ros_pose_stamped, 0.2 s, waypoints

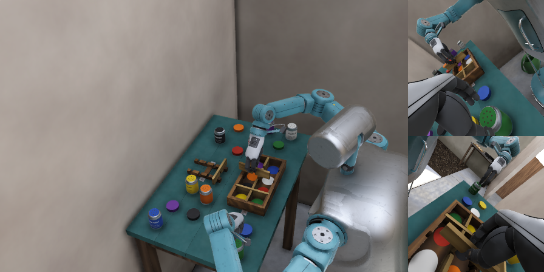R 482 -57 947, 1 0 -100, -5 100 0, 4, tips 15 37 124, 21 55 125, 4 56 125. L 372 266 947, 0 0 -100, -26 97 0, 56, tips 15 -11 124, 21 -83 126, 4 -83 125. Base. Camera -55 914 2004, 49 -61 -62, -82 -57 -8
right_pose: {position: {x: 0.4823, y: -0.0575, z: 0.9468}, orientation: {x: -0.023, y: 1.000, z: 0.002, w: 0.003}}
right_gripper: {position: 0.0042}
right_thumb: {thumb_x: 0.0147, thumb_y: 0.0367, thumb_z: 0.1240}
right_index: {index_x: 0.0211, index_y: 0.0555, index_z: 0.1251}
right_middle: {middle_x: 0.0038, middle_y: 0.0562, middle_z: 0.1251}
left_pose: {position: {x: 0.3720, y: 0.2655, z: 0.9470}, orientation: {x: -0.131, y: 0.991, z: 0.001, w: 0.000}}
left_gripper: {position: 0.0565}
left_thumb: {thumb_x: 0.0155, thumb_y: -0.0112, thumb_z: 0.1245}
left_index: {index_x: 0.0210, index_y: -0.0826, index_z: 0.1256}
left_middle: {middle_x: 0.0042, middle_y: -0.0828, middle_z: 0.1254}
base: {forward: 0.0000, left: 0.0000, turn_left: 0.000}

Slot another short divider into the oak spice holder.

right_pose: {position: {x: 0.4698, y: -0.0593, z: 0.9416}, orientation: {x: -0.069, y: 0.998, z: 0.001, w: 0.000}}
right_gripper: {position: 0.0000}
right_thumb: {thumb_x: 0.0168, thumb_y: 0.0491, thumb_z: 0.1197}
right_index: {index_x: 0.0205, index_y: 0.0476, index_z: 0.1221}
right_middle: {middle_x: 0.0041, middle_y: 0.0526, middle_z: 0.1233}
left_pose: {position: {x: 0.3721, y: 0.2656, z: 0.9470}, orientation: {x: -0.131, y: 0.991, z: 0.001, w: 0.000}}
left_gripper: {position: 0.0569}
left_thumb: {thumb_x: 0.0154, thumb_y: -0.0108, thumb_z: 0.1245}
left_middle: {middle_x: 0.0042, middle_y: -0.0825, middle_z: 0.1253}
base: {forward: -0.0001, left: 0.0001, turn_left: 0.000}
